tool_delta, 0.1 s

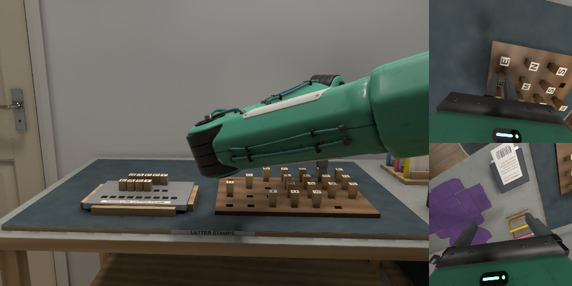R 620 74 780, 0 100 0, -95 0 30, 110. L 272 270 870, 1 100 0, -6 0 -100, 16. Base. Camera 320, 0 22 98, 100 1 0

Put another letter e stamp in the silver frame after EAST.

R500500500500500500500 L493502470500500500484 B500500500
